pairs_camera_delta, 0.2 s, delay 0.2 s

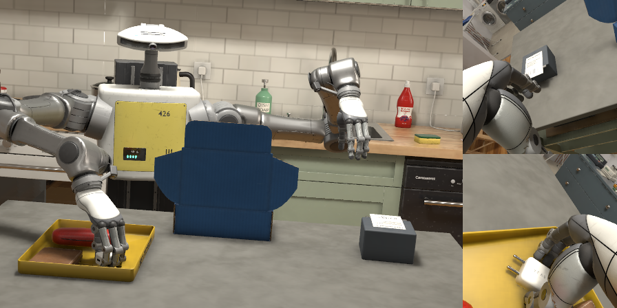R -265 222 1535, -6 98 19, 64 19 -75, 47, tips 13 19 134, 25 83 135, 6 82 135, -11 84 131. L 320 -12 1992, -7 98 20, -20 -21 96, 104, tips 9 10 133, 25 -112 135, 6 -113 135, -11 -113 131. Base. Camera 559, 6 -98 -20

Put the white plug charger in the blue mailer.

R: position x=+0 y=+0 z=+0 rotation rx=+0.0 ry=+0.0 rz=+0.0 grip=-13 thumb thumb_x=+1 thumb_y=+5 thumb_z=+0 index index_x=+0 index_y=-8 index_z=+0 middle middle_x=+0 middle_y=-8 middle_z=+0 ring ring_x=+0 ring_y=-8 ring_z=+0 | L: position x=+0 y=+0 z=+0 rotation rx=+0.0 ry=+0.0 rz=-0.1 | base forward=+0 left=+0 turn_left=+0.0
